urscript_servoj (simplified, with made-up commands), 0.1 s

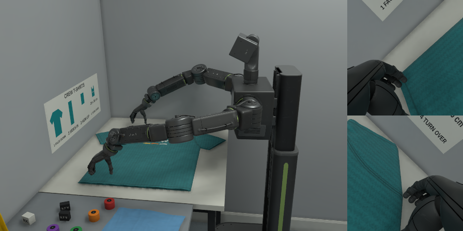R joints 99 47 -122 70 83 -35 35, 665 -352 52, 0 0 -100, 100 -4 0, 66, tips 13 0 105, 18 79 105, 3 78 105, -10 79 102, -24 80 90. L joints 92 38 -110 66 76 -41 38, 691 254 52, 0 0 -100, -100 4 0, 66, tips 13 0 105, 18 -79 105, 3 -78 105, -10 -79 102, -23 -80 90. Torso joints 633. Base. Camera 200 1500 775, 13 -93 -34, -99 -13 -3
right: servoj([1.7194, 0.8277, -2.1223, 1.2227, 1.4542, -0.6161, 0.6063])
right: rq_move(46)
right: set_thumb([0.013, 0.000, 0.105])
right: set_index([0.018, 0.079, 0.105])
right: set_middle([0.003, 0.078, 0.105])
right: set_ring([-0.010, 0.079, 0.102])
right: set_little([-0.024, 0.080, 0.090])
left: servoj([1.5974, 0.6546, -1.9145, 1.1604, 1.3336, -0.7194, 0.6590])
left: rq_move(46)
left: set_thumb([0.013, 0.000, 0.105])
left: set_index([0.018, -0.079, 0.105])
left: set_middle([0.003, -0.078, 0.105])
left: set_ring([-0.010, -0.079, 0.102])
left: set_little([-0.023, -0.080, 0.090])
set_torso([0.633])
set_base([0.000, 0.000, 0.0000])

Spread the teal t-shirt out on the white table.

right: servoj([1.7150, 0.8254, -2.1251, 1.2253, 1.4455, -0.6109, 0.6181])
right: set_thumb([0.013, 0.000, 0.104])
right: set_index([0.018, 0.078, 0.105])
right: set_middle([0.003, 0.079, 0.105])
right: set_little([-0.023, 0.080, 0.090])
left: servoj([1.6042, 0.6521, -1.9413, 1.1622, 1.3380, -0.6991, 0.6711])
left: set_thumb([0.013, 0.000, 0.104])
